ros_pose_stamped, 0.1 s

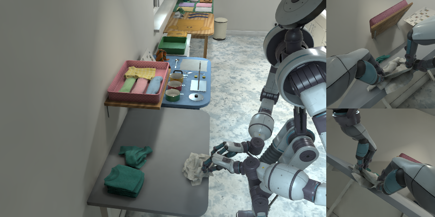R 351 82 762, 77 21 -60, 58 16 80, 0, tips 23 50 153, 32 66 156, 5 62 155. L 394 195 781, 56 -14 -82, -79 21 -58, 0, tips 19 -51 154, 31 -62 155, 4 -61 155. Base. Camera 456 1285 1892, 13 -82 -56, -99 -15 -1
right_pose: {position: {x: 0.3509, y: 0.0815, z: 0.7624}, orientation: {x: 0.542, y: 0.712, z: 0.353, w: 0.274}}
right_gripper: {position: 0.0000}
right_thumb: {thumb_x: 0.0233, thumb_y: 0.0496, thumb_z: 0.1533}
right_index: {index_x: 0.0321, index_y: 0.0664, index_z: 0.1561}
right_middle: {middle_x: 0.0054, middle_y: 0.0616, middle_z: 0.1550}
left_pose: {position: {x: 0.3938, y: 0.1951, z: 0.7805}, orientation: {x: -0.582, y: 0.755, z: -0.238, w: 0.189}}
left_gripper: {position: 0.0000}
left_thumb: {thumb_x: 0.0192, thumb_y: -0.0511, thumb_z: 0.1537}
left_index: {index_x: 0.0307, index_y: -0.0619, index_z: 0.1547}
left_middle: {middle_x: 0.0041, middle_y: -0.0611, middle_z: 0.1551}
base: {forward: 0.0000, left: 0.0000, turn_left: 0.000}

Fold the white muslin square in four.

right_pose: {position: {x: 0.3504, y: 0.0821, z: 0.7622}, orientation: {x: 0.541, y: 0.712, z: 0.353, w: 0.274}}
right_thumb: {thumb_x: 0.0253, thumb_y: 0.0810, thumb_z: 0.1392}
right_index: {index_x: 0.0287, index_y: 0.0401, index_z: 0.1443}
right_middle: {middle_x: 0.0066, middle_y: 0.0502, middle_z: 0.1488}
left_pose: {position: {x: 0.3912, y: 0.1963, z: 0.7800}, orientation: {x: -0.583, y: 0.756, z: -0.233, w: 0.188}}
left_thumb: {thumb_x: 0.0254, thumb_y: -0.0852, thumb_z: 0.1384}
left_index: {index_x: 0.0281, index_y: -0.0406, index_z: 0.1451}
left_middle: {middle_x: 0.0066, middle_y: -0.0503, middle_z: 0.1491}
base: {forward: -0.0001, left: 0.0000, turn_left: 0.000}
